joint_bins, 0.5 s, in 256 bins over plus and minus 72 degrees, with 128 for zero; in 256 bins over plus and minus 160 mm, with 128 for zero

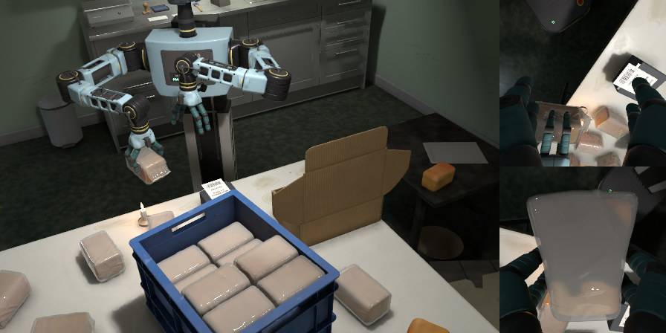R joints 87 36 -91 104 90 -94 -66, 435 -118 170, -8 -7 -99, -70 72 1, 74, tips 19 -43 131, 19 47 131, -19 47 131, -19 -46 131. L joints 87 28 -75 128 90 -100 -22, 323 31 253, 9 -5 -99, 51 86 0, 112, tips 18 66 131, 19 -66 131, -19 -66 131, -19 66 131. Torso joints 724. Base. Camera 1752 414 1064, -82 -10 -57, -9 99 -6

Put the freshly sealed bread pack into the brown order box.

129 130 131 131 129 127 122 134 128 128 128 128 128 128 128 128 128 128 128 128 128 128 128 128 128 128 128 255 128 128 128 128 128 128 128 128 128 128 128 128 128 128 128 128
